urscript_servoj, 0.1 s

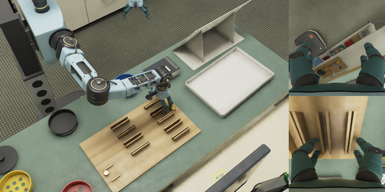R joints 65 91 -76 93 90 -79 -96, 397 -527 37, 0 0 -100, -14 99 0, 94, tips 19 -55 131, 19 55 131, -19 55 131, -19 -55 131. L joints 80 9 -71 59 -108 100 18, 570 49 106, 0 1 -100, 88 -48 -1, 112, tips 19 72 127, 19 -72 127, -19 -72 127, -19 73 127. Torso joints 632. Base. Camera -91 -1235 1297, 28 51 -81, 87 -49 0
servoj([1.1313, 1.5822, -1.3194, 1.6257, 1.5630, -1.3818, -1.6682]) # right
rq_move(41) # right
set_thumb([0.019, -0.055, 0.131]) # right
set_index([0.019, 0.055, 0.131]) # right
set_middle([-0.019, 0.055, 0.131]) # right
set_ring([-0.019, -0.055, 0.131]) # right
servoj([1.4027, 0.1511, -1.2318, 1.0291, -1.8855, 1.7510, 0.3164]) # left
rq_move(0) # left
set_thumb([0.019, 0.072, 0.127]) # left
set_index([0.019, -0.072, 0.127]) # left
set_middle([-0.019, -0.072, 0.127]) # left
set_ring([-0.019, 0.073, 0.127]) # left
set_torso([0.632])
set_base([0.000, 0.000, 0.0000])

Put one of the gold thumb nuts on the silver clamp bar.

servoj([1.1582, 1.5595, -1.2814, 1.5778, 1.5634, -1.4480, -1.6951]) # right
servoj([1.4032, 0.1493, -1.2320, 1.0252, -1.8856, 1.7505, 0.3146]) # left
set_thumb([0.019, 0.073, 0.127]) # left
set_index([0.019, -0.073, 0.127]) # left
set_base([0.000, 0.000, 0.0002])
